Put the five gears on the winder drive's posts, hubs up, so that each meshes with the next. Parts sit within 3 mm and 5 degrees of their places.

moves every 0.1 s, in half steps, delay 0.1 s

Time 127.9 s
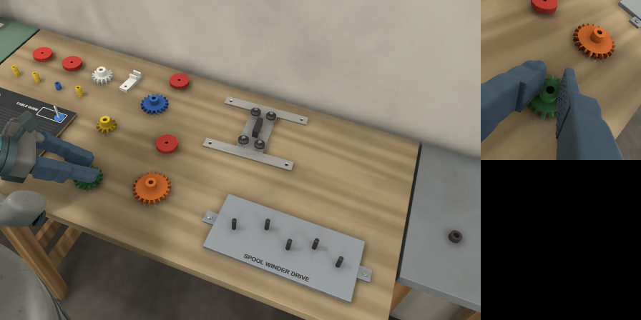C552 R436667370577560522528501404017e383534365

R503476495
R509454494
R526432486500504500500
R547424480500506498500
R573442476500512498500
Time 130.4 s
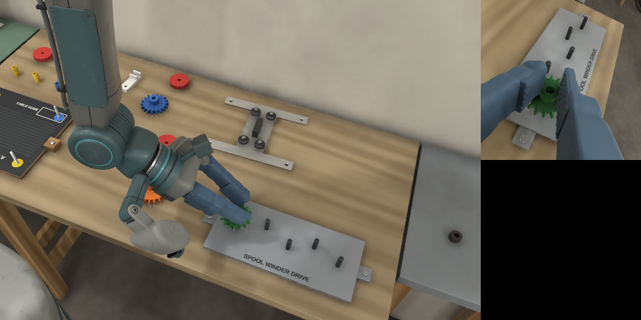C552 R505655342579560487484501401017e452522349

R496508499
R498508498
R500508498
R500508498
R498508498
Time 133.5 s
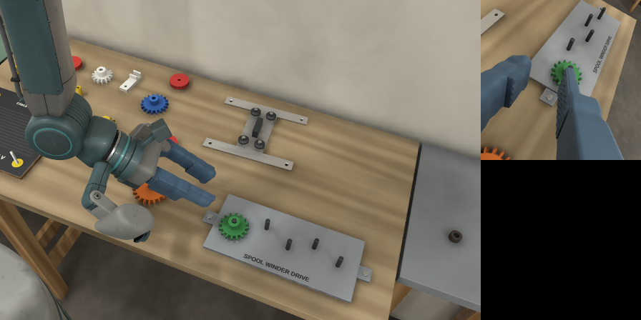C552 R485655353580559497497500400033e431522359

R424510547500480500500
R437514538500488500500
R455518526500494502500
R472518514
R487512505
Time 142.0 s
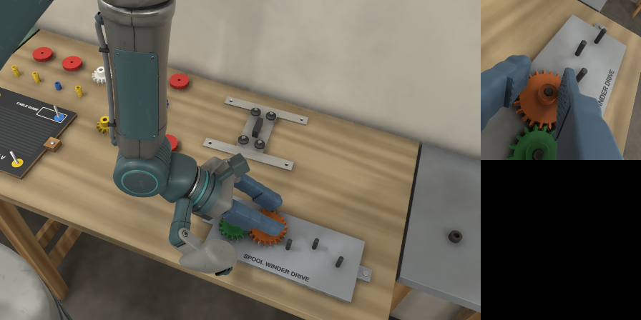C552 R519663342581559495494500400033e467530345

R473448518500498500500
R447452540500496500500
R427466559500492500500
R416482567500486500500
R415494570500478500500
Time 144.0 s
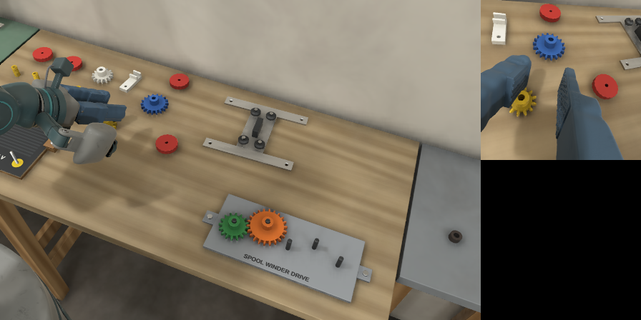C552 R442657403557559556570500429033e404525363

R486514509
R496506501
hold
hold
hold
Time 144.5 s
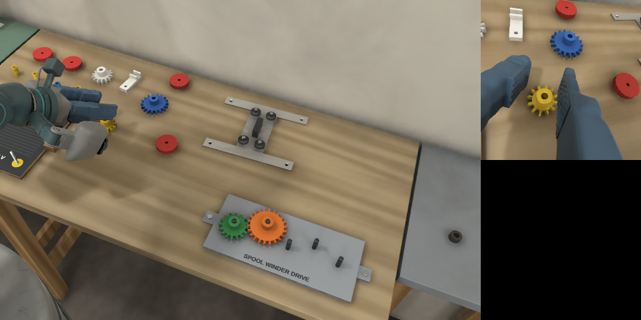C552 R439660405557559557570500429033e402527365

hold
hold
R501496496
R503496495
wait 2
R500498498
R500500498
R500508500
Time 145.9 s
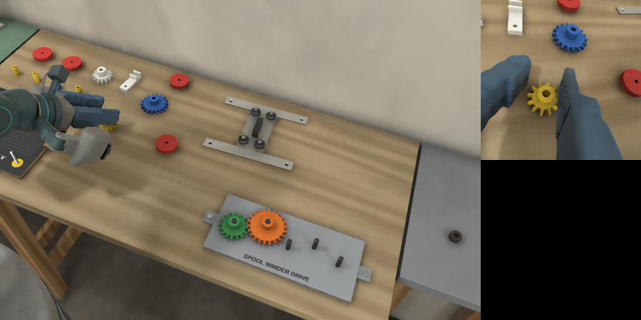C552 R440665405557560557570500429033e402532368

R502502498
R502500498
hold
hold
R500496498500500500466
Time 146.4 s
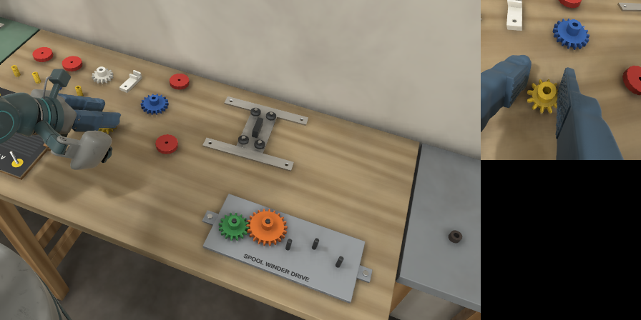C552 R440666405557560557571500429033e403533369

hold
hold
hold
R502494498
R503476495
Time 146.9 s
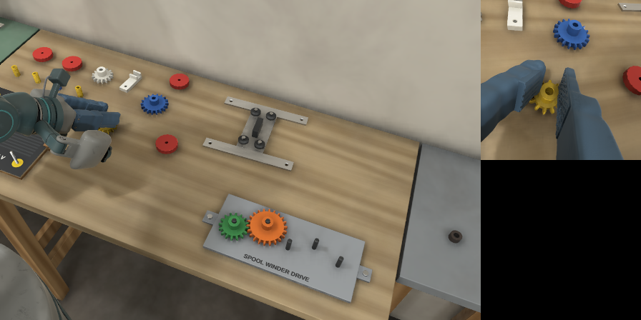C552 R440666405557560556571500429018e403532368

R507456492
R524436478500502500500
R543428462500504500500
R563444443500508500500
R577468432502514500500
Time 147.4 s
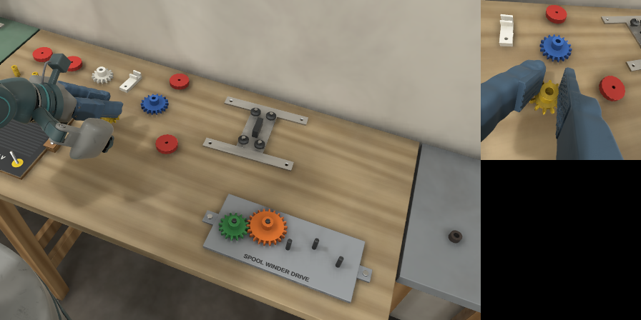C552 R446653400557560556569500428018e410518358

R587488428502520500500
R588496426500524498500
R588498426500528498500
R588500426500532500500
R588502424500534500500
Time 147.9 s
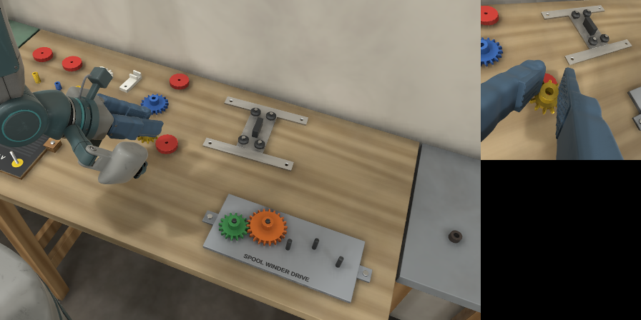C552 R470650382567560543554501416018e428517355

R585500420500536498500
R585500418500536498500
R582500417500536500500
R583500419500534500500
R583500421498532500500
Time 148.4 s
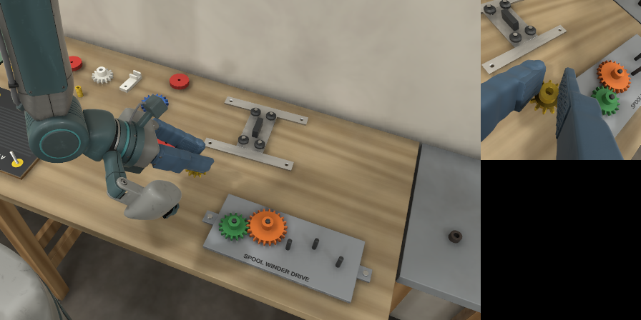C552 R493651362577560520525501403018e445518349

R584500423498528500500
R584500425500524498500
R580502427500518498500
R577504430500514498500
R569510440500508500500
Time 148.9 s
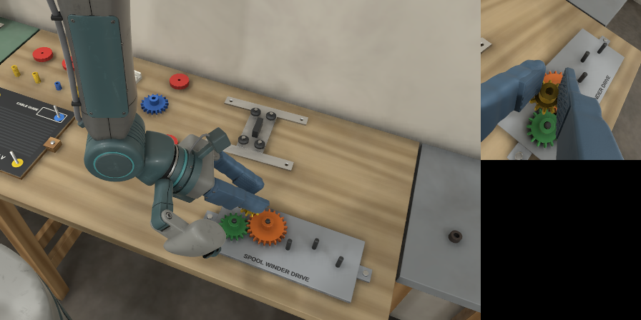C552 R514652344580560504504500400018e460518339

R555514451500504500500
R536514468
R521514481
R509508492
hold
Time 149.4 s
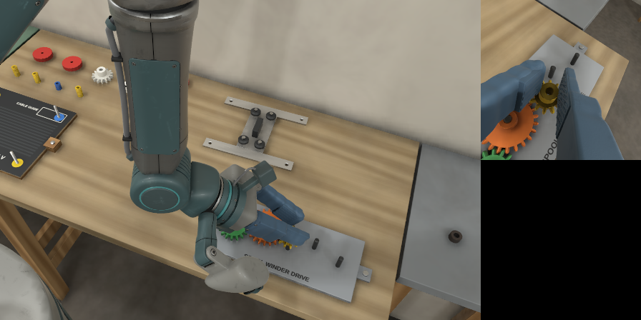C552 R528656333580560500500500400018e473522331

hold
hold
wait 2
R494498501
hold
hold
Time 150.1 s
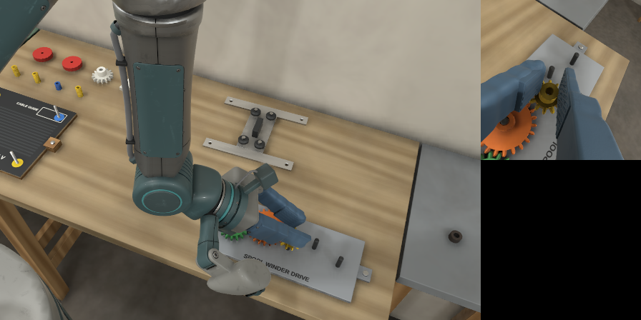C552 R528657333580560500500500400018e473523331

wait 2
R498500498
R500502498
R500506498
R498508498
R498508498
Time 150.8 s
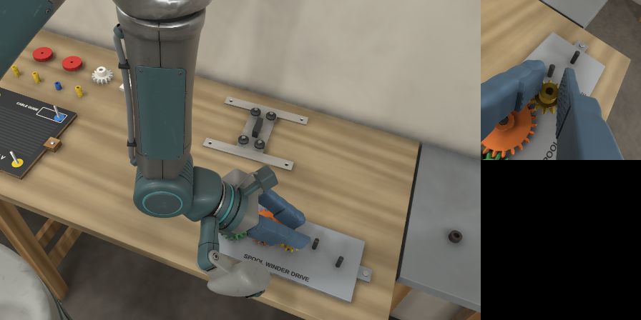C552 R528658333580560501500500400018e474524331

R498508500
R498508500
R498510498
R498510498
R498508498
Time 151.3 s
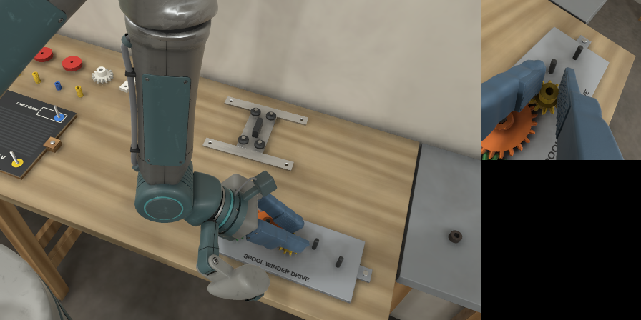C552 R528661333580560501500501400018e476528333

R498508498498500498500
R498508498
R500510498
R500508498
hold
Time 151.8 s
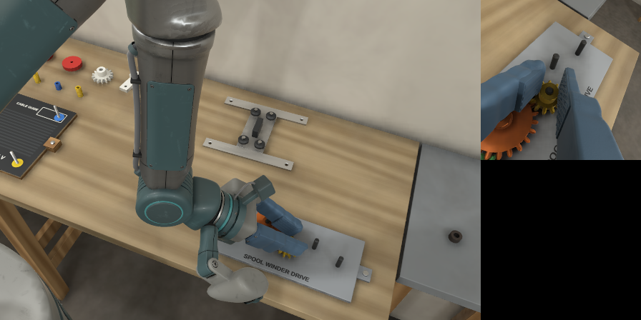C552 R528664333580560500501500400018e478531334

hold
R498498498
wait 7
R498498498500500500514
hold
hold
R498496500
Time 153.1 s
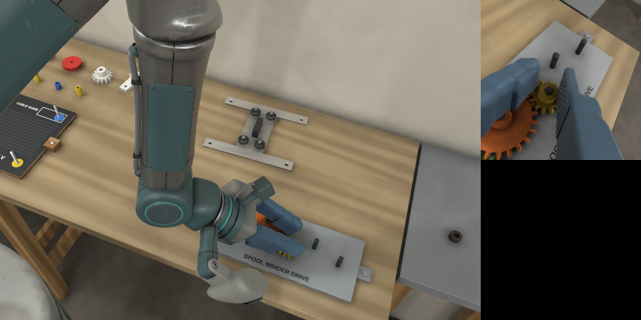C552 R528664333580560500500499400032e478531334

hold
R498496498
R499494496
R498482498
R493462504
R479450525
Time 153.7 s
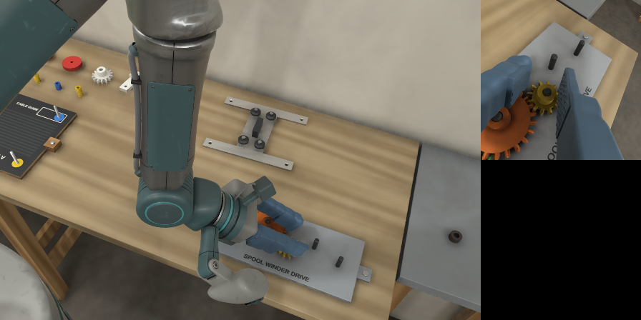C552 R528662333580560500500499400032e475527333

R462452551
R448466571500496500500
R440482583500492500500
R439492585500488500500
R439498587502484500500
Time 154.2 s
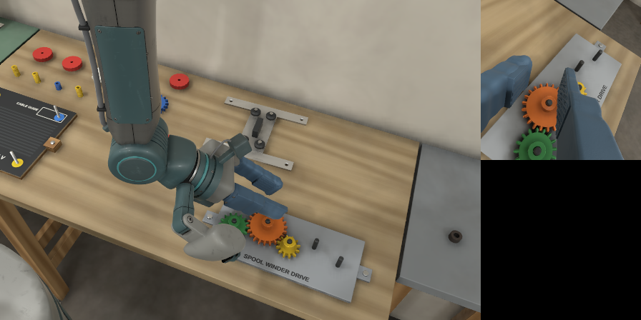C552 R516653349580560503504499400032e458520343

R439500585502480500500
R439500585500476500500
R439500587500474500500
R439500589502472500500
R439500589502472500500
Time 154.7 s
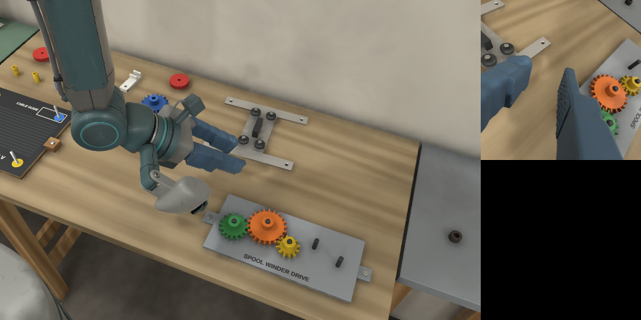C552 R499654372578559519524500403032e443521353

R439500587502472500500
R437500587502472500500
R439498587502472500500
R439498587502476500500
R439498585502480500500
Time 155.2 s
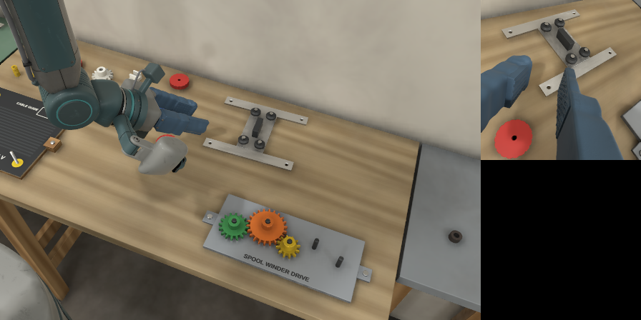C552 R484654393572559537545500411032e433522358

R440502583502482500500
R442506580500486500500
R450510570500492500500
R457514558
R470518539
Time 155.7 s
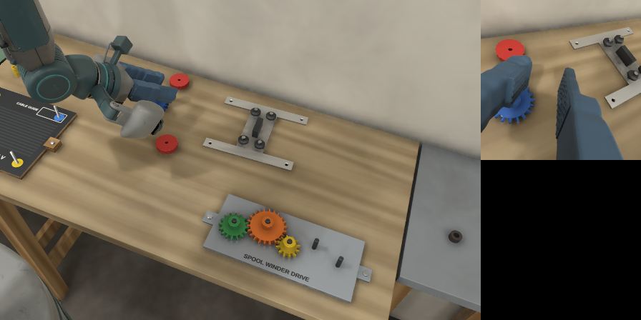C552 R466656416567558546557500418032e419527365

R482518522
R492512510
hold
hold
hold
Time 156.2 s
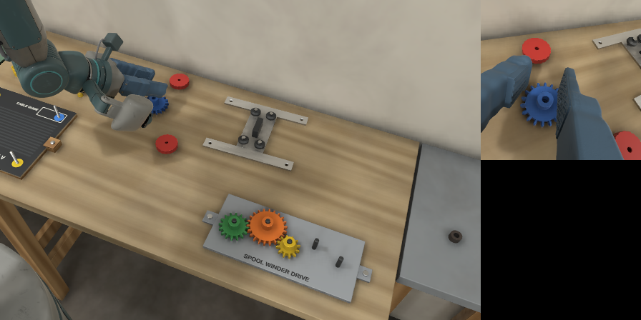C552 R463660421567558546557500418032e417530367

hold
hold
R503498495
R505498495
hold
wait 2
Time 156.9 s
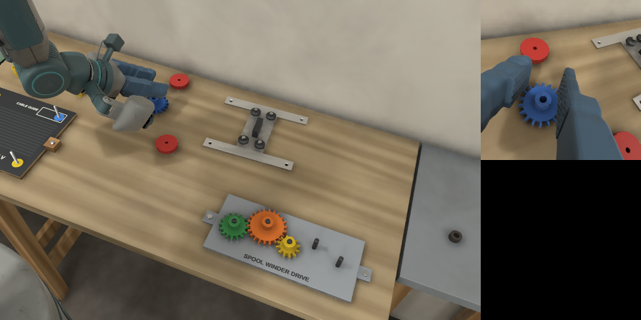C552 R463660421567558546557500418032e417530367

R498506498
R497516497
R497522497
R500518498
R500512498
R501508496
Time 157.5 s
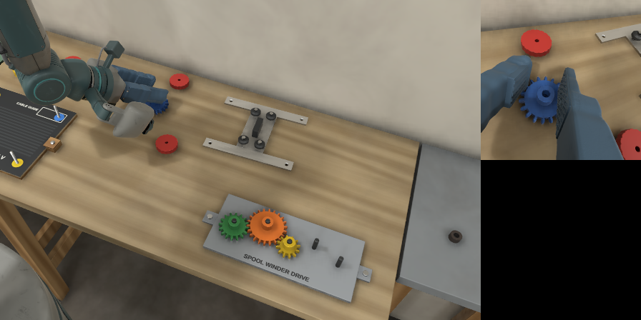C552 R463665421567558546557500418032e417535370

R502504498
hold
R500498498
R499498496500500500467
hold
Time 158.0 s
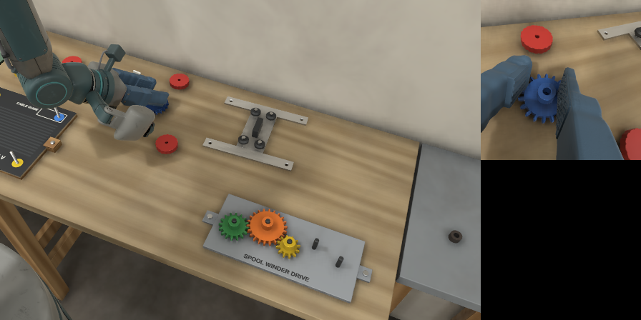C552 R463666421567558546557500418032e417536370

hold
hold
hold
hold
R502494498
R502478498
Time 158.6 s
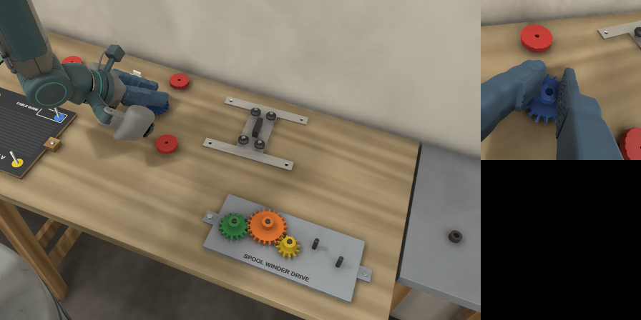C552 R463666421567558546557500418018e417535370

R505458493
R518438478
R533428462
R549442442502504500500
R560464428502508500500
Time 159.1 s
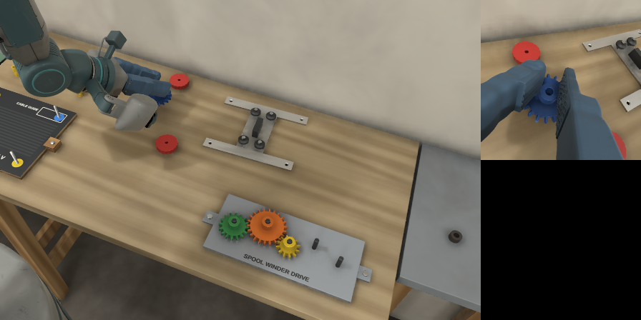C552 R468653416567558547557500418018e422522361

R567484420500512500500
R570494417500516500500
R570500415500520500500
R568500416500522500500
R568498416500524498500
